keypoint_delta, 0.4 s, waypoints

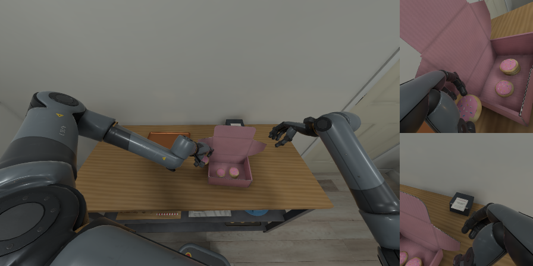R 345 453 407, -46 88 -10, 4 13 99, 40, tips 17 19 124, 26 75 125, 6 75 124, -15 75 121. L 17 582 387, -1 100 0, -64 -1 -77, 29, tips 17 -16 108, 27 -78 109, 6 -45 64, -14 -43 56. Base. Head 18 45. Camera 697, 0 71 71, 100 0 0

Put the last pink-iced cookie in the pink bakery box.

R500500500500500496501501505t500500500i500500500m500500500r500500500 L598509490510501511490500489t501494499i500507498m500500501r500500500 B500500500
